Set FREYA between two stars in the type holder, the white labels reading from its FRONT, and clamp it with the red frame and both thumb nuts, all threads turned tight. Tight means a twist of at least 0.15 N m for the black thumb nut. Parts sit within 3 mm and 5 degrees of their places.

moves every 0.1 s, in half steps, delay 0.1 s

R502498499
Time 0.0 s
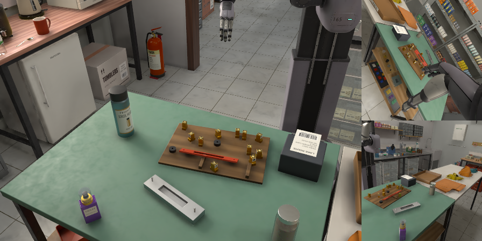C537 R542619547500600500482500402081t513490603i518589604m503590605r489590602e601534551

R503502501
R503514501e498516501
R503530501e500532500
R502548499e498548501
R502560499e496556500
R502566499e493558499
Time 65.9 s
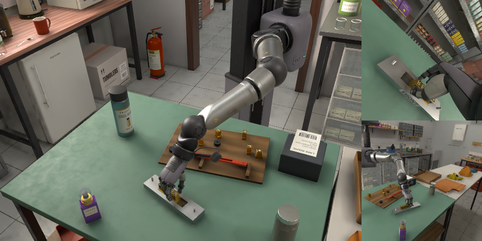C537 R488678402498600498430497429015t513519605i512557606m506537557r492534551e563616462

Rm500500504r500500502
Rr500500501
Rm500501502
hold
R501496502
R501490502
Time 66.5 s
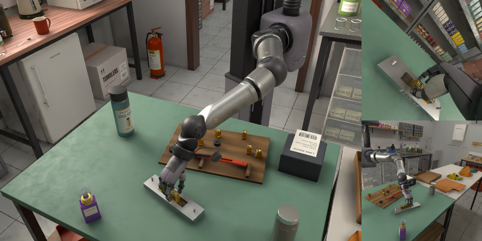C537 R488678402498600498430497429015t513520605i512559606m506536562r492534555e563616462

R501482502
R503472505500498500500
R507466512500494500500
R517462532500486500500
R531464556500474500500
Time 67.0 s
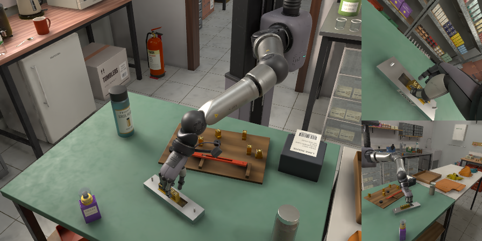C537 R489673403498600498431497428015t513520605i512559606m506536562r492534555e564613462

R548464588500458500500
R561466615502444499500
R571470634502434499500
R576476643502430499500
R577486645502428499500
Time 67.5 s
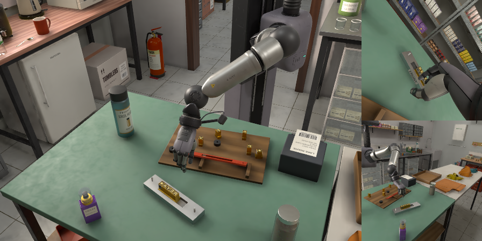C537 R500667423499600498460498409015t513520605i512559606m506537562r492534555e570595467

R578496647502426499500
R578506647502426499500
R579516644502428499500
R576524639503430501500
R571528630504436500500
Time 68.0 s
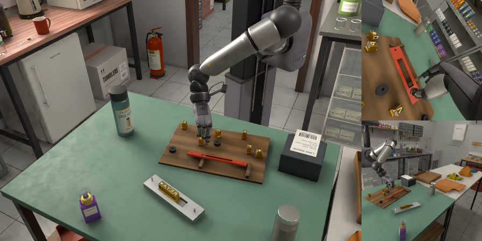C537 R516667453500600498510498401015t513520605i512559606m506537562r492534555e571583474

R559530607504446498500
R543530579504460498500
R526530547502476499500
R513530525502488499500
R506528511
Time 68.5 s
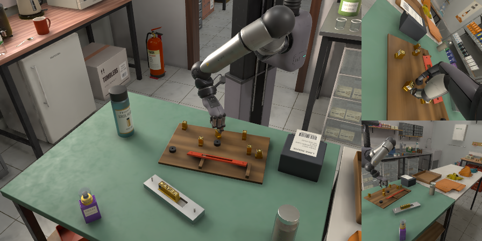C537 R525673471500600499541499409015t513520605i512559606m506537562r492534555e567583474

R502522504
R501514502
R501508502
R503504501
hold
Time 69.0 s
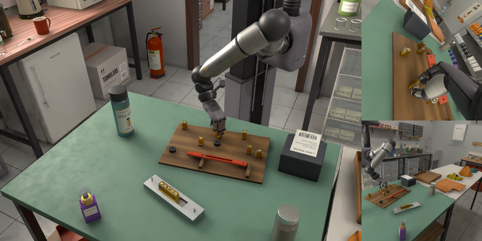C537 R526678472500600500542500409015t513520605i512559606m506537562r492534555e564585474

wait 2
Rt500505500i501493500
R502498499501498502500
Rt500505500i501492500
Rt500505500i501492500
Rt500505500i501493500
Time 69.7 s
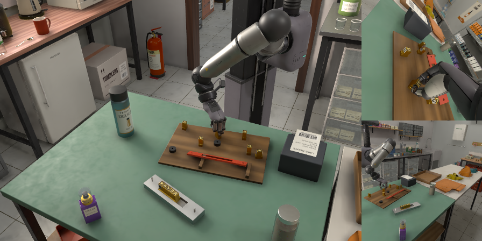C537 R526678472500600500543500410008t513524605i513552606m506537562r492534555e565585473

Rt500503499i500495498
Rt501507497i501492496m500500498r500500499
Rt501508497i501492496m500500497r500500497
R503488501t501510497i502491497
R503476501t501509498m500500497
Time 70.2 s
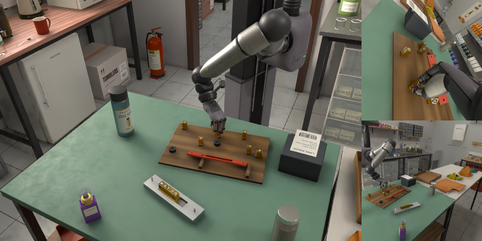C537 R526678472500600500543500410006t513525604i513549605m506537561r492534554e565585473

R503460501r500500498
R501452497498502501500
R493448483498508501500m500500497r500500498
R485452465500518500500
R469456430500534500500e526490506
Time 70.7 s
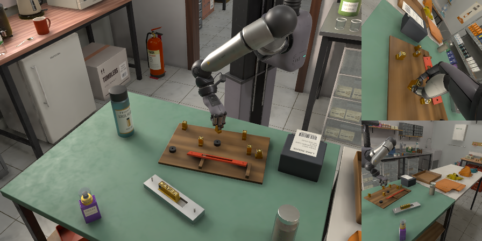C537 R526671471499600500541500409005t513525604i514549606m506537557r492534551e569582475

R453460398500548500500m500501498r500501499
R440464369500562500500
R433468352500570500500
R431476344498574501500r500501499
R429486341498574501500
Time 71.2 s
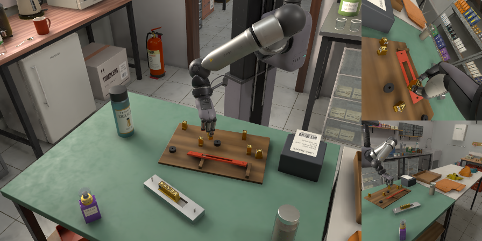C537 R515663450500600501508501400006t513525604i514549606m506538554r492535549e575583474

R429500341498576501500
R430512342498576501500
R430522347496574502500
R435528356497568504500
R445532382497556504500
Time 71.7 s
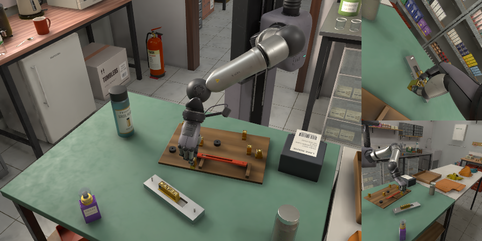C537 R501663417501600502456502410006t513525604i514549606m506538554r492535548e573596466

R459532413497544504500
R475532450496528502500
R488532477498514501500
R494530494
R497526499
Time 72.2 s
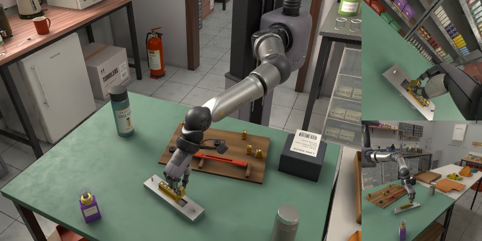C537 R492670399500600500431500427006t513525604i514549606m506538554r492535548e566614462

R498516501
R501508502
hold
R502500504
Rt502509498i500491498
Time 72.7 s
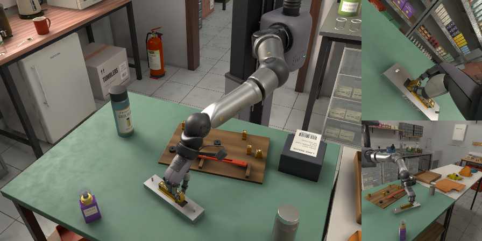C537 R492674399500600500431500427006t513525604i514549606m506538554r492535548e565616462

hold
hold
hold
hold
R499498503498504501500
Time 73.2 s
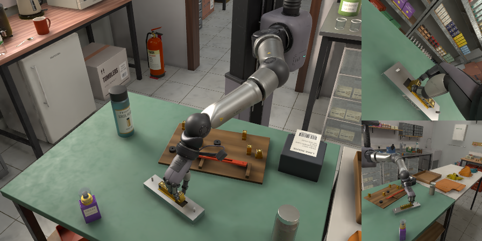C537 R492674399500600500431500427006t514526605i513550606m506538554r492535548e565616462

R496500505499506503500
R496502505499506503500
R497504504
R501506502
R501506502
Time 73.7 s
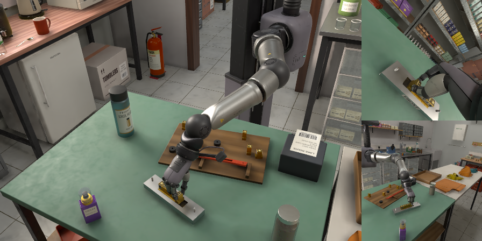C537 R491675399499600500429499429006t514526605i513550606m506538554r492535548e565617462

R502508504
R502508504
R502508504
R501506502
R499504503t500508498i502490497
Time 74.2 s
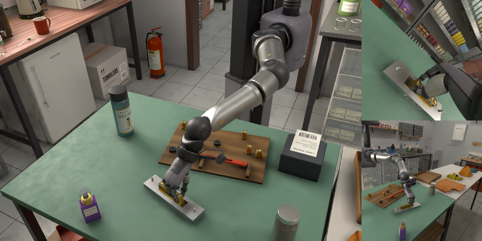C537 R491677399499600500429499430006t514526605i513550607m506538554r492535548e565618461

hold
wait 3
Rt500504499i501495498
Rt500501500i499500500
Rt500499500i500502500
Rt500497500i500503500
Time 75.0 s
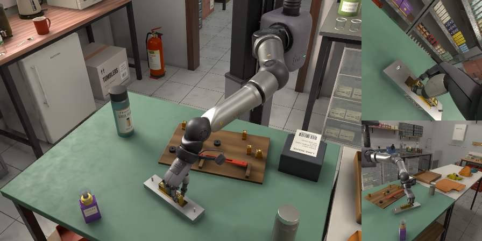C537 R491677399499600500429499430007t514525605i513550607m506538554r492535548e565618461

Rt500496500i500504500
R501498502t500492500i499510499m500500502r500499502
Rt499496500i499508499m500499504r500499504
Rt499500500i499504499m500500504r500499505
Rm499499505r500499504
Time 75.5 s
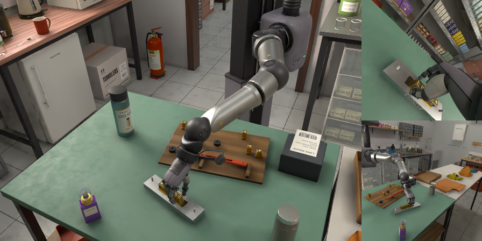C537 R491678399499600500429499430018t513518605i513559606m506537557r492534551e565618461

Ri500499500m499500504r500500503
Rm500500502r500500502
R501496502m500500502
R501492502
R501486502
R504478503
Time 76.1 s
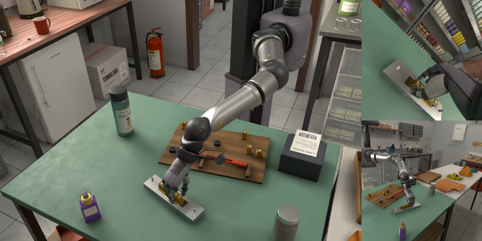C537 R491677399499600500429499430015t513520605i513559605m505537562r492534555e565618461

R506470506500496500500
R519466514500484500500
R535466526500466500500
R562468542500442500500
R584468557500418500500
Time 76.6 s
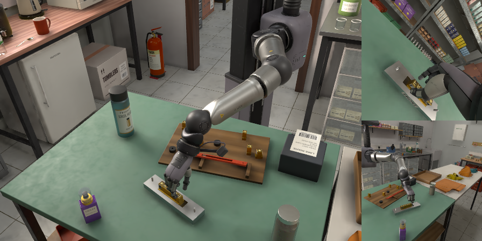C537 R493672401499600500435499424015t513520605i513559605m505536562r492534555e567613462

R600470571500400500500
R608474577500390500500
R611478578500386500500e505424534
R614484579502384499500
R616492578502382499500
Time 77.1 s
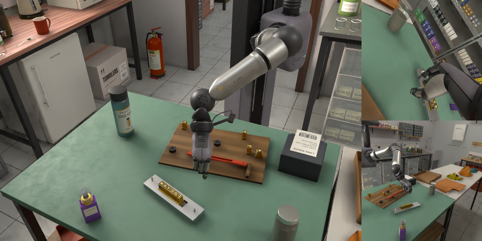C537 R513666414499600499497499400015t513520605i513559605m505536562r492534555e573593468

R617500580502382499500
R617508580502384499500
R617516580502384499500
R613522577504386498500
R608526576504390498500e532496505
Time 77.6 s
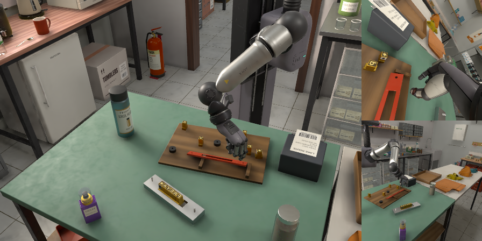C537 R537667430499600499572500431015t513520605i513559605m505536562r492534555e576586472

R593526565504404498500
R573526554502424499500
R550526537502450499500
R528528521502472499500
R512528509
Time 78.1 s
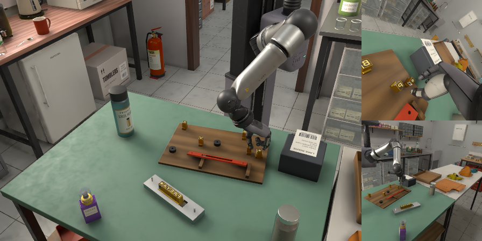C537 R555672443500600499599500488015t513520605i513559605m505536562r492534555e583585473

R502526504
R501518502
R501512502
hold
hold
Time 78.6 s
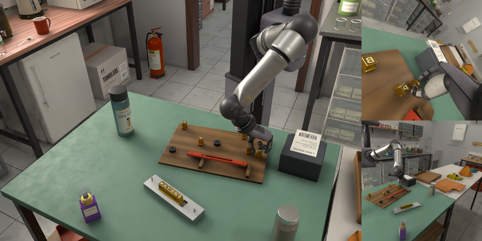C537 R557677444501600500600499493015t513520605i513559605m505536562r492534555e583588471

hold
hold
R501500502499500503500t500506500i500494500
hold
Rt500506500i500494500
Rt500506500i501494500
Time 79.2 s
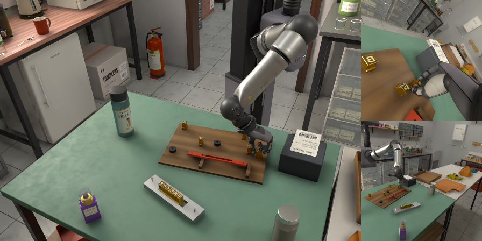C537 R557678444500600500600500493008t513525605i513554606m505536562r492534555e583588471

Rt500506500i501494500
Rt500503499i500497499
Rt501507497i501493497m500500499r500500499
R500498500t501508497i501492497m500500497r500500497
R500488500t501510497i502491497
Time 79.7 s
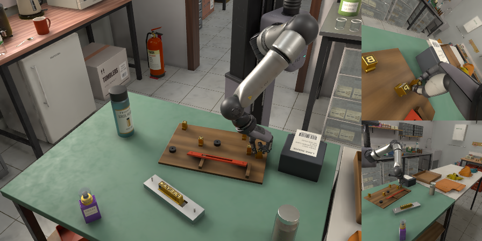C537 R557678444500600500600500493005t513527605i513552605m505537562r492534555e583588471

R501476502i501491498m500500497
R501460502t501509498m500500497r500500498
R500452500500502500500
R489450492500512500500
R476454481500526500500m500500497r500500498
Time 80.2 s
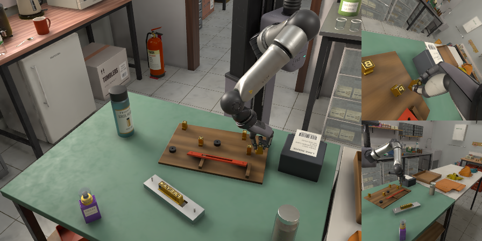C537 R556672444500600500600500493004t513527605i513551606m505537557r492534551e584586473

R450460463500552500500
R429462445500578500500
R407466430500600500500r500501499
R395470421500612500500
R388474416500618500500
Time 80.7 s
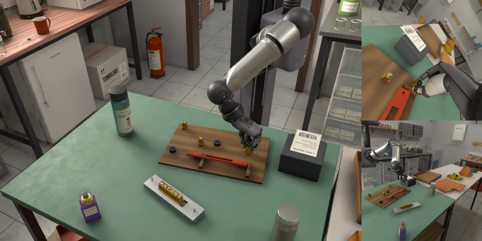C537 R543664434500600501585501448004t513527605i513551606m505537555r492535549e580584473

R387482414498620501500e473522485
R386490412499620503500e479530482
R386500412499622503500
R386508412498622501500
R388516413498622501500
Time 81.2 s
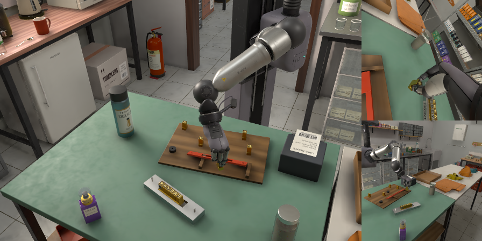C537 R519661415500600502515502401004t513527605i513551606m505537555r492535549e574590470

R392522415498618501500
R399528420497610504500
R416530434497590504500
R437530452497566504500
R462530473499540503500
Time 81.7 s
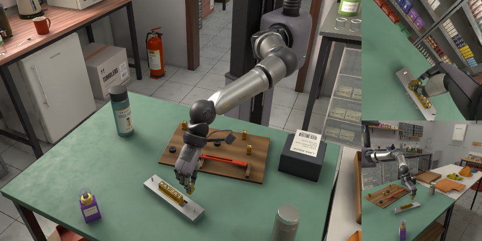C537 R498667399501600501441502419004t513527605i513551606m505537555r492535549e570608463

R483530489499520503500
R495528498
R500524500498502501500
R501516502
R501508502
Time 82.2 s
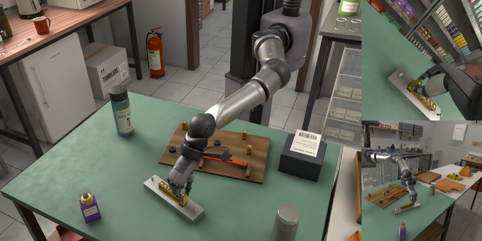C537 R495673396500600501431501427004t513527605i513551606m505537555r492535549e566617461

hold
R501500502
hold
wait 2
R501498506497500504500
R499500507496500505500
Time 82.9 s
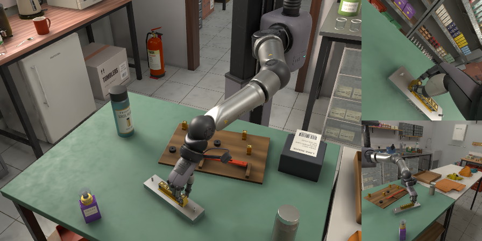C537 R495674396500600501431501427004t513527605i513551606m505537555r492535549e566618461

R499502507
R500504504
R500506504
R502508504
R502508504
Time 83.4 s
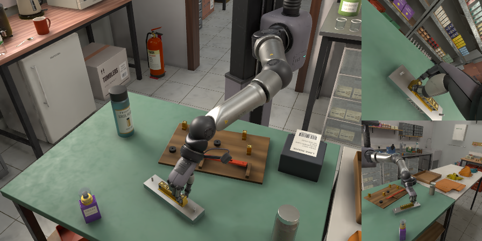C537 R494675397498600499431498427004t513527605i513551606m505537555r492535549e567618461

R501508502
R501508502
R501506502
hold
R501500502
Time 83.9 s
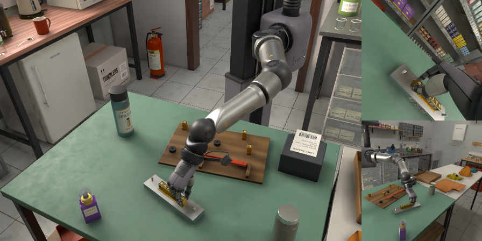C537 R494677397498600499431498427004t513527605i513551606m505537555r492535549e567619461

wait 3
Rt501504499i501495499
Rt500499500i500499500
R501498502t500498500i500501500
Rt500497500i500503500
Rt500497500i499504500
Rt500493500i499508500m500500502r500500502
Ri500506499m500498503r500499504
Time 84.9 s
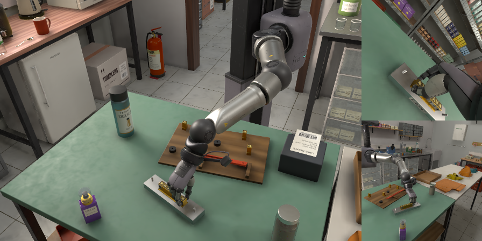C537 R494678397498600499431498427009t513524605i513554606m505537554r492535549e567619461

Rm500500506r500499504
Rt500499499r500499504
Rm500501504
Rr500500502
Ri500499500
